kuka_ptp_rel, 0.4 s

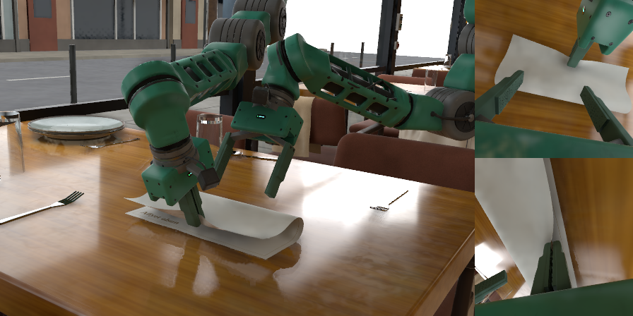R joints -13 38 22 26 134 139 56, 517 -80 11, -40 4 -91, 91 -8 -41, 1. L joints -40 -16 35 93 130 98 3, 449 -36 77, 57 -5 -82, -8 -100 0, 104. Torso joints 269. Base. Camera 1216 404 333, -84 -49 -24, -52 86 4

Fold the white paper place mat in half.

R: PTP_REL {A1 -0.03, A2 0.00, A3 -0.03, A4 0.02, A5 0.03, A6 -0.03, A7 0.05}
R: GRIP(0.0)
L: PTP_REL {A1 -0.90, A2 1.36, A3 -1.64, A4 -2.02, A5 0.52, A6 -2.49, A7 2.67}
